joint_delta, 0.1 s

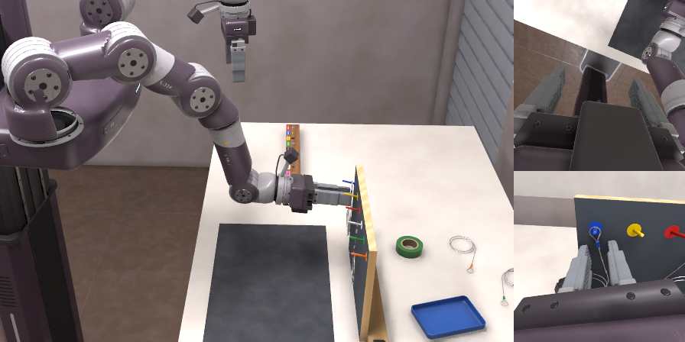R joints -33 86 30 49 29 -71 159, 609 49 170, 99 10 -11, 12 -96 23, 27. L joints 1 2 21 123 0 34 16, 343 195 398, 0 0 -100, 30 -95 0, 94. Torso joints 916. Camera 593 -1222 1034, -12 84 -54, 99 14 0

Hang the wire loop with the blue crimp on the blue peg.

R490477523525506478510500
